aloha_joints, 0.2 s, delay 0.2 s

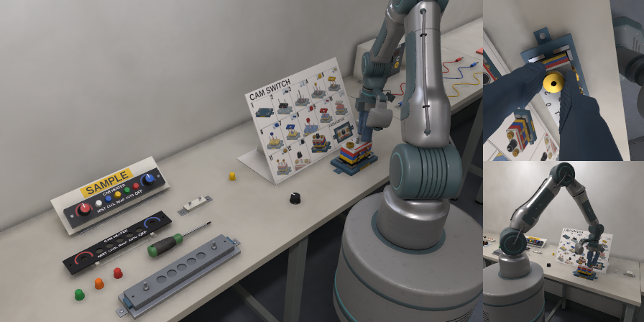R joints 31 34 113 -1 40 -93, 434 -251 93, -9 4 -99, -88 46 10, 23. Torso joints 169. Base. Camera -475 775 956, 69 -42 -59, -52 -86 0
[0.550, 0.586, 1.966, -0.018, 0.690, -1.629, 0.26, 0.169, 0.000, 0.000, 0.000]

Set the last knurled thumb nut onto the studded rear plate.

[0.575, 0.578, 1.988, 0.123, 0.641, -0.806, 0.19, 0.169, 0.000, 0.000, 0.000]
